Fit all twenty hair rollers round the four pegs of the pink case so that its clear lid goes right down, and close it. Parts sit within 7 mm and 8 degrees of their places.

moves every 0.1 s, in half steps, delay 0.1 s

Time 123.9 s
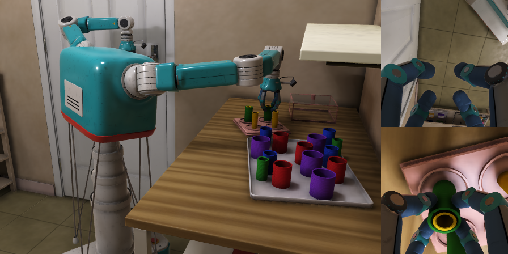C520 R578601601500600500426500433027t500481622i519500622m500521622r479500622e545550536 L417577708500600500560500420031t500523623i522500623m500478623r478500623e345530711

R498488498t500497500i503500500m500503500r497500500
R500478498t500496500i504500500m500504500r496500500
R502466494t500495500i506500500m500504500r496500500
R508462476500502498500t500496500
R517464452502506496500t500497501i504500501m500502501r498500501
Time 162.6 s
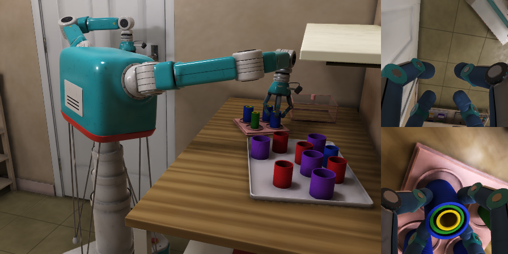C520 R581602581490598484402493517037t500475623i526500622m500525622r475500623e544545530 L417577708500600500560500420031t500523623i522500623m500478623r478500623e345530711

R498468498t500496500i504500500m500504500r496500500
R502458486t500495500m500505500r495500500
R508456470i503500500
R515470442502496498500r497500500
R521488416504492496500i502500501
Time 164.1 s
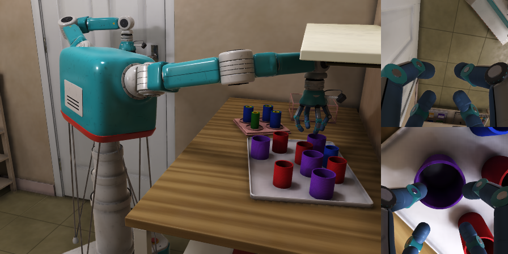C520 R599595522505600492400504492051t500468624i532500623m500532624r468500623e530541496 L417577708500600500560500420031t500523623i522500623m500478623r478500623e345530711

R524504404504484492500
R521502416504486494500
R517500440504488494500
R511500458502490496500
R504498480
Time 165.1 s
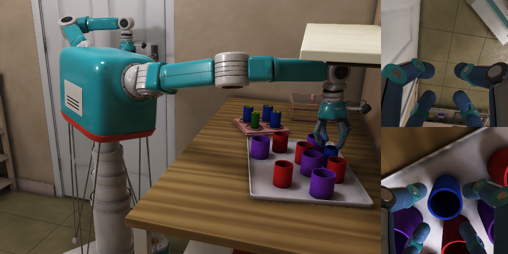C520 R605597499512599497403511478051t500468624i532500623m500532624r468500623e527542491 L417577708500600500560500420031t500523623i522500623m500478623r478500623e345530711

R500556500t500506500m500494500r504500501
R500554500t500506500i495500500m500494500r505500500e506508504
R500536500t500502499i498500499m500497499r502500499
R498514500t500506498i492500498m500492498r508500498
R498500498t500501500i498500500m500499500r502500500
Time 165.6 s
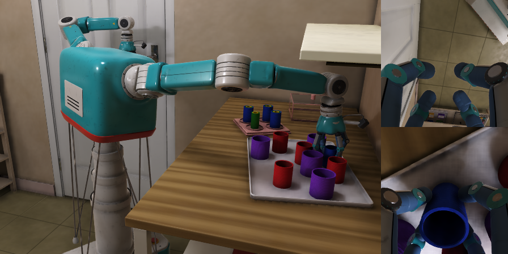C520 R605608499512599497403511478039t500474623i527500623m500526623r473500623e527544491 L417577708500600500560500420031t500523623i522500623m500478623r478500623e345531711

R500482498t500503499i497500499m500496499r503500499
R500466500t500506498i493500498m500491497r506500498
R498446500t500509497i489500496m500487495r510500496
R498432498t500506498i492500497m500490496r507500497
R496436502500498500500t500504499i495500499m500493498r504500499
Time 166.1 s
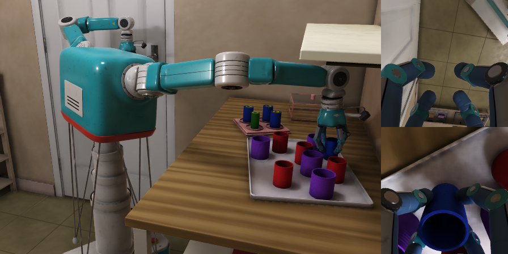C520 R605600499512599497403511478035t500476623i525500622m500524623r476500622e527543491 L417577708500600500560500420031t500523623i522500623m500478623r478500623e345531711

R492450510500496502500t500503499i496500499m500494498r503500499
R483470532500494502500m500495499
R471484552500492500500t500503499i496500499r502500500
R457492573500490500500i497500499m500496499
R449496587500490500500
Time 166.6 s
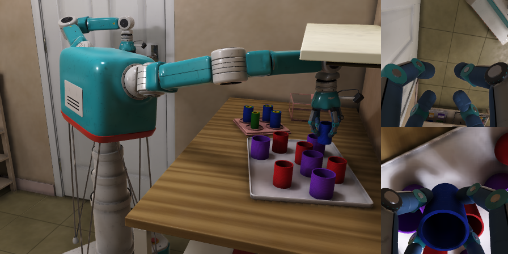C520 R601591508512599498404511473036t500475623i525500623m500525623r475500623e525539489 L417577708500600500560500420031t500523623i522500623m500478623r478500623e345531711

R449498593500492502500r502500499
R449498593500492502500
R447500593500490502500t500502499i498500499m500496498
R447496591500490500500r501500499
R447492591500492500500
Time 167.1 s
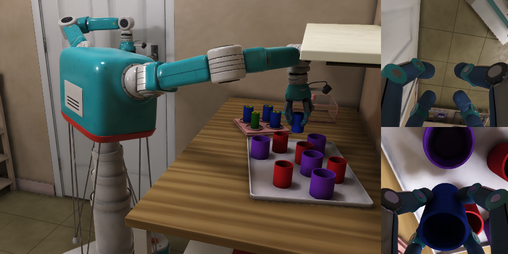C520 R586591533511599498407510465036t500475623i525500623m500525623r475500622e523538488 L417577708500600500560500420031t500523623i522500623m500478623r478500623e345531711

R445486589502492502500t500504499i496500499m500495498r503500499
R445478585502490502500t500506498i493500497m500492497r506500498e516492522
R445472585500490500500i492500497r507500498e518488528
R447480589500490500500m500491497
R453492591500490502500i493500498
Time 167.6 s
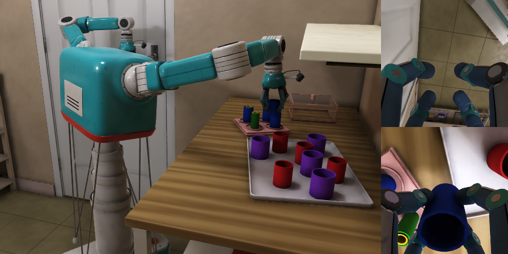C520 R571586556512599500410510457035t500475623i525500622m500524622r476500622e526536493 L417577708500600500560500420031t500523623i522500623m500478623r478500623e345530711

R459500587500492502500r506500498
R463504577500492500500m500492497
R473506556500492500500
R483504536502494500500
R490502516
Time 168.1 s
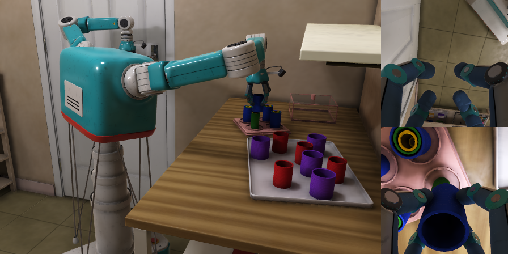C520 R561587576511599500414509450035t500475623i525500622m500524622r476500622e534537505 L417577708500600500560500420031t500523623i522500623m500478623r478500623e345531711

hold
hold
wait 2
R498502500
R498510500498500500500
R498520500
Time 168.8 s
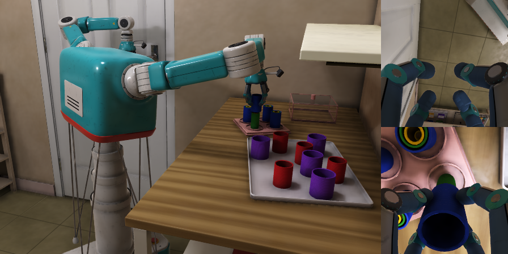C520 R561588578511599501414510450035t500475623i525500622m500524622r476500622e535537506 L417577708500600500560500420031t500523623i522500623m500478623r478500623e345531711

R498530500
R498548500500500498500
R498564498
R500558498
R500540500
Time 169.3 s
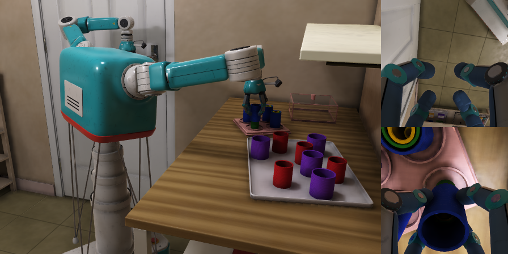C520 R560599578511599500414510450035t500475623i525500622m500524622r476500622e536541507 L417577708500600500560500420031t500523623i522500623m500478623r478500623e345531711

R500518500
hold
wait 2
Rt500503499i497500499m500496499r503500499
R498496500t500499500i499500500m500499500r501500500
R498494500t500498500i501500500m500501500r498500500
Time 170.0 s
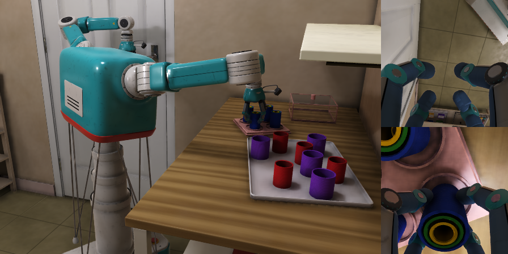C520 R560605578511599500414510449035t500475623i525500622m500524622r476500622e537543507 L417577708500600500560500420031t500523623i522500623m500478623r478500623e345531711

R498490500t500497500i503500500m500503500r497500500
R500480498t500497500i504500500m500504500r496500500
R500468498t500492500i508500500m500508500r492500500e496486498
R500454498t500492500i508500500m500509500r491500500e494478498
R500446492t500493500i507500500r493500501
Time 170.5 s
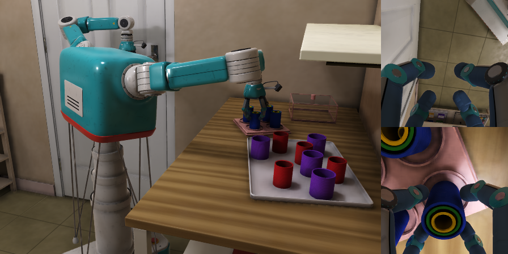C520 R560601577511599500414510449045t500470623i530500623m500529623r471500622e536541507 L417577708500600500560500420031t500523623i522500623m500478623r478500623e345531711

R506452470500504502500m500505500
R513466444502510504500
R519482422502516504500r499500500
R523492408500520504500r499500500
R522496404500522506500
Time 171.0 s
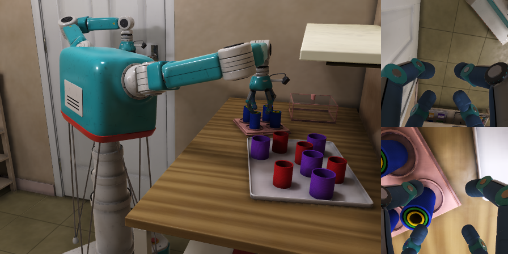C520 R563592567509600501411509456060t500463623i536500623m500536623r464500623e531537499 L417577708500600500560500420031t500523623i522500623m500478623r478500623e345530711

R524500404502522506500
R524504404502522506500
R522508404500522506500
R521516416500520506500
R519520430500520506500
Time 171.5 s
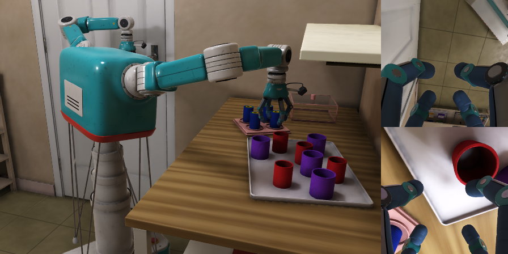C520 R570593541504600500403504475060t500463623i536500623m500537623r464500623e520536486 L417577708500600500560500420031t500523623i522500623m500478623r478500623e345530711

R513518450500518504500
R507514468500514502500
R504508484
R500502494500502500500
hold
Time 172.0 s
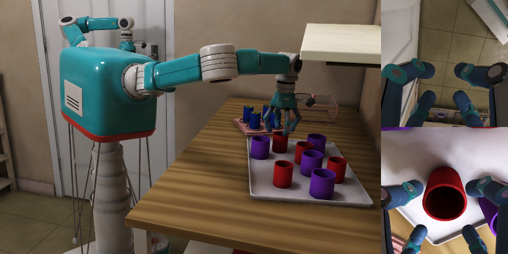C520 R574597528500600500401500489060t500463623i536500623m500537623r464500623e517536483 L417577708500600500560500420031t500523623i522500623m500478623r478500623e345530711

hold
R500514500t500504500i496500500m500496500r504500500
R500532500r505500500
R500530498t500504500i496500500m500496500r505500500
R500516498t500504500i496500500m500496500r504500500
Rt500504499i495500499m500495499r505500499
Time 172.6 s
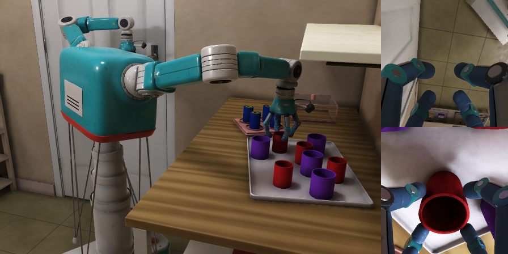C520 R574602528500600500401500489054t500467623i533500623m500534623r467500623e518537483 L417577708500600500560500420031t500523623i522500623m500478623r478500623e345530711

R498494500t500502500i498500500m500498500r502500500
R498480500t500504499i494500499m500494499r507500498
R498464500t500510497i486500496m500486496r515500495
R500452502500502500500t500515494i478500491m500478491r523500490
R500450506500504500500t500513496i481500493m500482493r519500493
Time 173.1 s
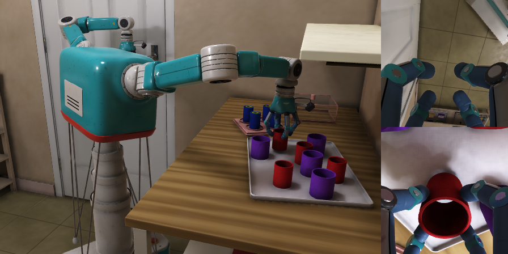C520 R574600528500600500401500489044t500471622i529500622m500529622r472500622e517537483 L417577708500600500560500420031t500523623i522500623m500478623r478500623e345530711

R500464528500506500500t500510497i485500495m500485495r516500495
R501480552500508500500t500508498i487500496m500488496r513500496
R501492578500508500500t500507498i489500497m500490497r511500497
R500490594500508500500t500505499i492500498m500493498r509500498e545502547
R493466588500508500500t500504499i494500498m500495499r507500498e539496547
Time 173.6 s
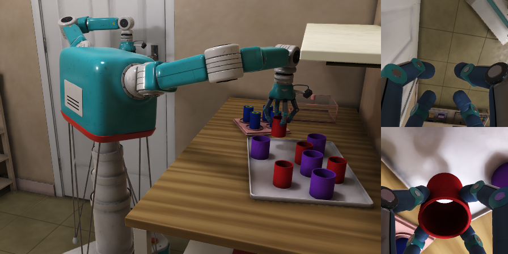C520 R574592539500600500400500495043t500471623i529500622m500528622r472500623e522537487 L417577708500600500560500420031t500523623i522500623m500478623r478500623e345530711

R491442574500508500500t500502499i496500499m500497499r505500499
R493446570500508500500t500501499i497500499m500498499r503500499
R499460580500508500500i498500499m500499499r502500499
R508478596500508500500t500502499i496500499m500497499r504500498
R512490608500508500500t500506499i492500498m500492498r509500497
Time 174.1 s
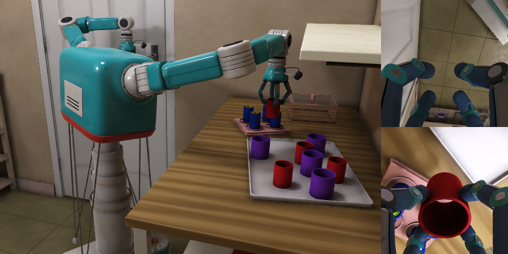C520 R573582561500600500400500502045t500470622i530500623m500529622r471500623e532536501 L417577708500600500560500420031t500523623i522500623m500478623r478500623e345531711

R512496612500506500500t500509497i486500496m500487496r514500495
R512498610500508500500t500511496i484500494m500484494r516500494
R512500602502508500500t500509497i486500495m500487496r514500495
R511504592502508500500t500507498i488500496m500489497r512500496
R509504570500506498500i489500497m500490497r511500497
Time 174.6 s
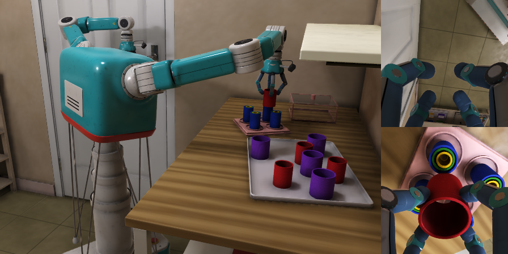C520 R575581591500600500400500509043t500472622i529500622m500528622r472500622e541538527 L417577708500600500560500420031t500523623i522500623m500478623r478500623e345531711

R505504544500504498500t500506498i490500497r510500497
R500500520i491500497m500491497
Rt500505499m500492498r509500498
Ri492500498m500493498
Rr508500498
